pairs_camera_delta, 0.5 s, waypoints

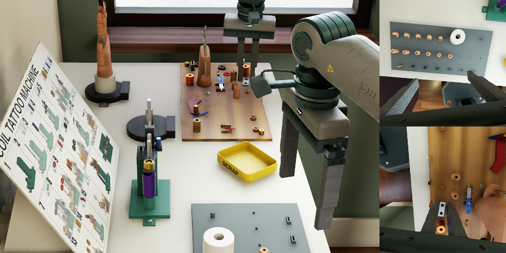R 151 -134 1688, -1 86 50, -99 -8 11, 20. L 180 106 994, -1 86 50, -26 -49 83, 128. Base. Camera 767, 1 -86 -50

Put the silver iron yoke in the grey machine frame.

R: position x=-1 y=+15 z=+7 | L: position x=+0 y=+0 z=+0 rotation rx=+0.1 ry=+0.0 rz=+0.0 | base forward=+0 left=+0 turn_left=+0.0
